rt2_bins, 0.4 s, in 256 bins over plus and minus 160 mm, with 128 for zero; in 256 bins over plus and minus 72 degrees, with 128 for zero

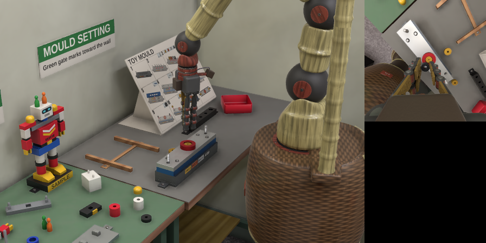R 410 -119 177, 0 -1 -100, 55 -84 1, 22. Base. Camera 149 1698 1017, 14 -90 -42, -99 -15 0

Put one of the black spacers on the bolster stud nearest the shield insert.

0 158 191 119 128 129 147 228 128 128 128
